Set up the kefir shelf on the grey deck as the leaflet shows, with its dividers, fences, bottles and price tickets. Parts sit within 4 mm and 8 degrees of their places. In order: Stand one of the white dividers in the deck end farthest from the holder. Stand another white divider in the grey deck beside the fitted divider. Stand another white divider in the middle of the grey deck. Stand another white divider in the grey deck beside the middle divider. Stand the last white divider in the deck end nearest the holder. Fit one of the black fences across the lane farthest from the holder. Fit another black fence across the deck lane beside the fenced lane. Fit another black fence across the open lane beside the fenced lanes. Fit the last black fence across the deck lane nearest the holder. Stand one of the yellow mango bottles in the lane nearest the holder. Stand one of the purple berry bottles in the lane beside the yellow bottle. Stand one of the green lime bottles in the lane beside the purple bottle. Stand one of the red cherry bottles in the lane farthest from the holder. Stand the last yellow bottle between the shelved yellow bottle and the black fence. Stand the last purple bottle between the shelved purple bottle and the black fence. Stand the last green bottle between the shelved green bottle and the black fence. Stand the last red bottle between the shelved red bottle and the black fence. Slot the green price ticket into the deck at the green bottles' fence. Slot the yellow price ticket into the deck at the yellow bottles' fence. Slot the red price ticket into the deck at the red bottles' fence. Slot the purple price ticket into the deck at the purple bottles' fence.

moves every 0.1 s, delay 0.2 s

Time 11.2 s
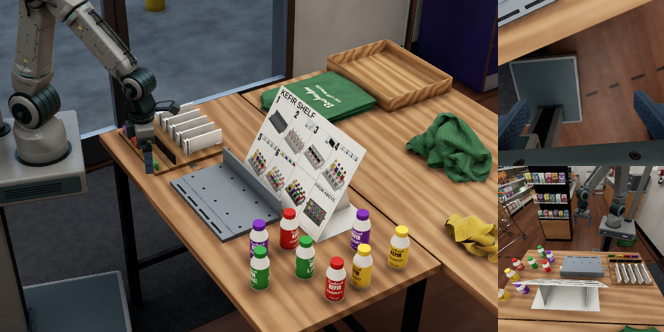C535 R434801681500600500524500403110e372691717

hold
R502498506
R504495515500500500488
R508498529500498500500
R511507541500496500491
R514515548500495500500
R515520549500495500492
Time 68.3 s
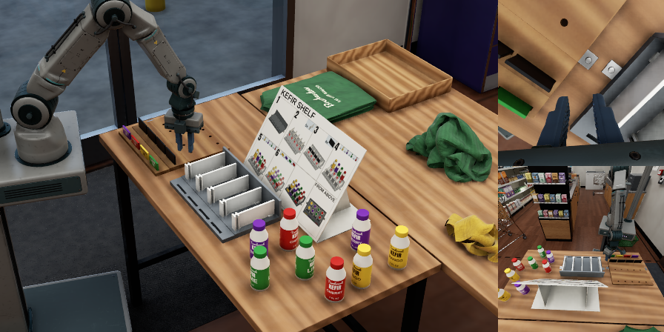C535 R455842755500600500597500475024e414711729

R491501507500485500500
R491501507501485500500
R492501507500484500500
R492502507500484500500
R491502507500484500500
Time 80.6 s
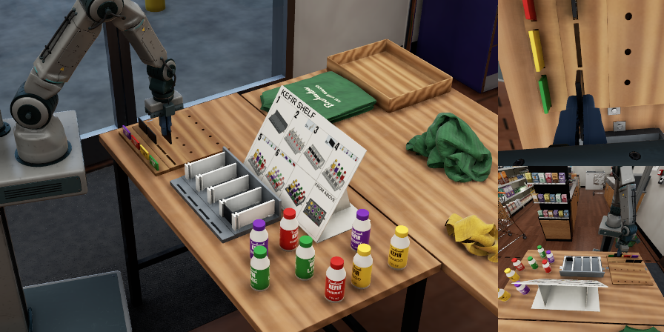C535 R441835767500600501586499551004e407705728

R531496449
R532496449
R531496449
R531496449
R531496449
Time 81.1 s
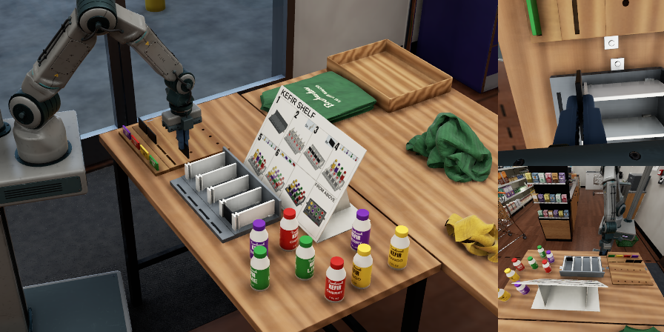C535 R456832741500600501586500551004e407707711

R531496449
R531497450e505515471
R530503451
R528510454
R520518467
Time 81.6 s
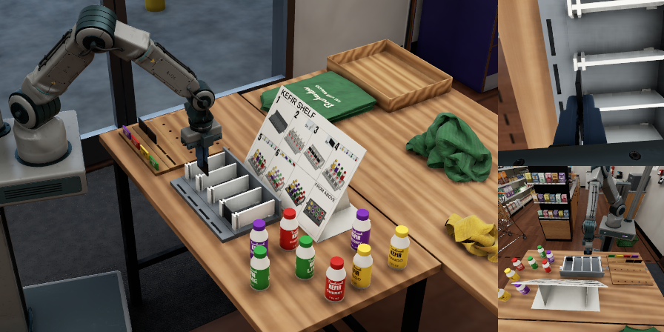C535 R471830714500600501586500551004e409713696

R511521481
R504514494
R501505499
hold
hold
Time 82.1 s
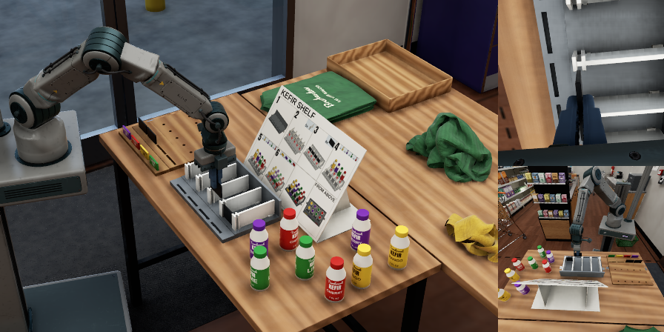C535 R480837699500600501586500551004e414722688

R500502500
R501503500
R501506500
R500508500
hold
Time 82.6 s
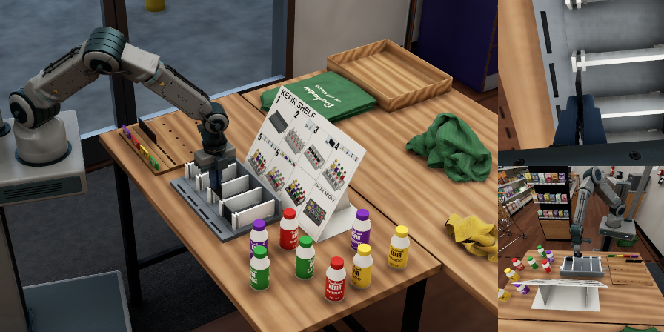C535 R480838699500600500586500551004e415723688

R500502501
hold
R500500500
R500501499
R500509500
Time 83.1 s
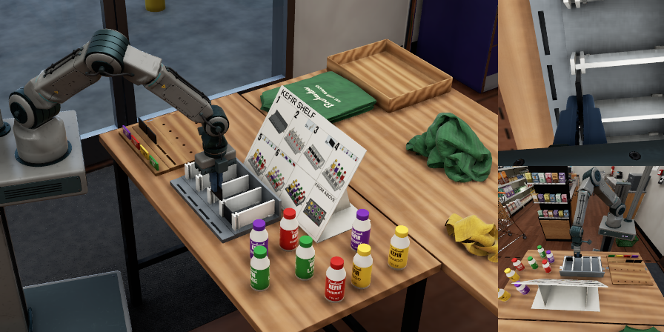C535 R480840700500600500586500551004e416724688

R500517500
R500524500
R499524500
R499519501
R500513501
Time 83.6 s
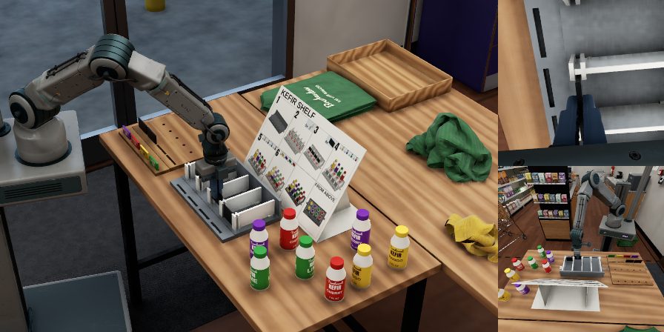C535 R480847699500600500586500551004e418727687

R500506500
hold
R500501500
hold
R500501500500500500516
hold
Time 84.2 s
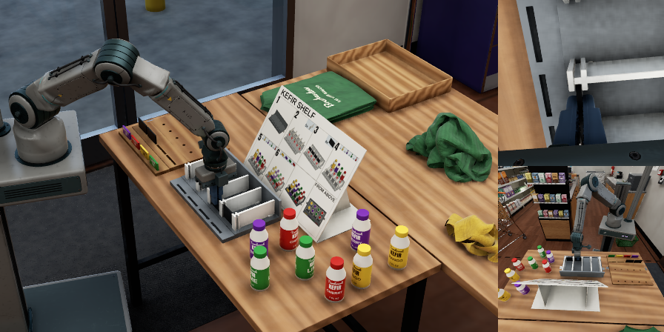C535 R480852700500600500586500551004e421730687

hold
hold
hold
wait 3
R499487501
R497475504
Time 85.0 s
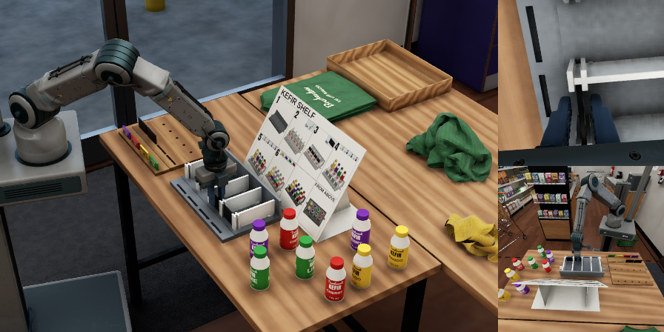C535 R480852700500600500586500551020e421730687

R491465514
R484465526
R478474538
R473486544
R471497548
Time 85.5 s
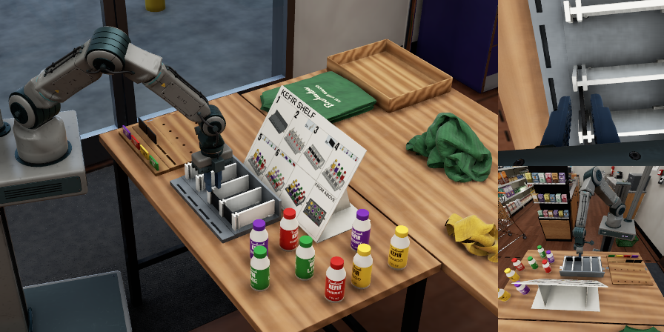C535 R477840705500600500586500551020e415721691

R471502548500500500503
R471505548
R471505548
R470505548
R470505548
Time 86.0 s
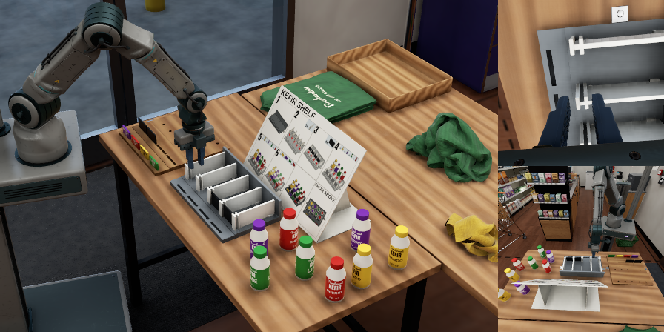C535 R463838729501600500586499551023e412712705

R471504548
R471504548
R471504547
R470505547
R471505548e500501533
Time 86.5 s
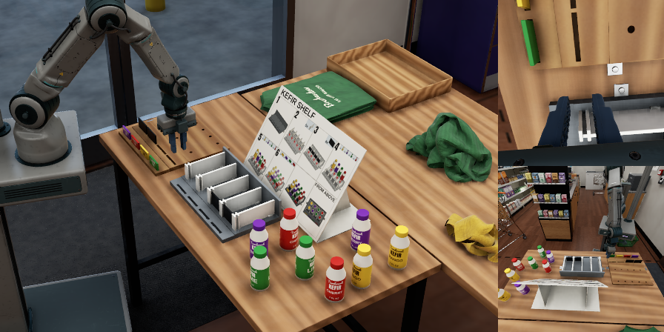C535 R449840754501600500586499551023e412709722

R471505548500500501503
R471506547
R471509547500500500500
R473516544
R477523539
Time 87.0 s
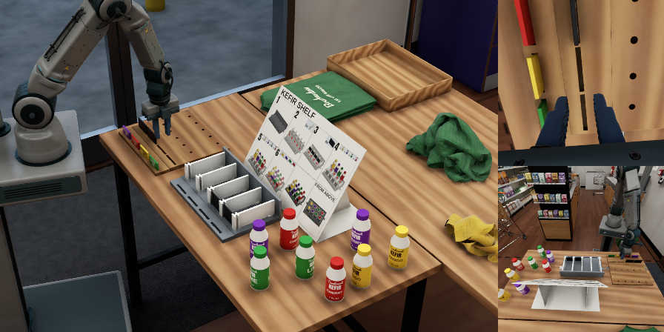C535 R434843778500600500586500551026e411709740

R485526526
R492524513
R497515504
hold
hold
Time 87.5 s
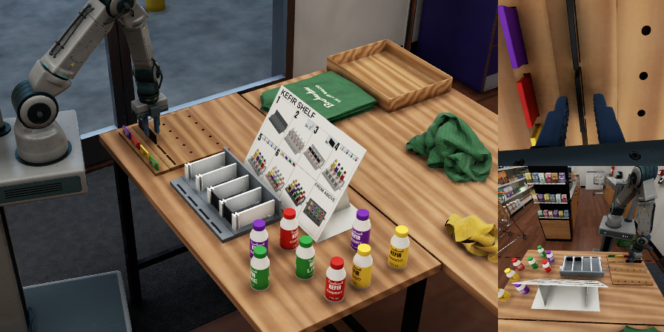C535 R425854795500600500586500551026e412716759

hold
hold
R500500500500500500474
hold
hold
hold
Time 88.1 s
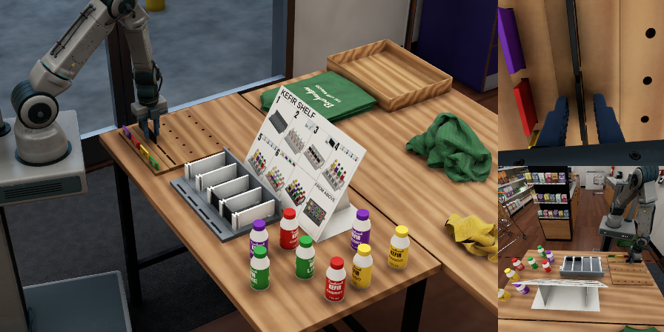C535 R424855795501600500586499551019e412717760

hold
hold
R501487498
R503473495
R508461486
R514459476
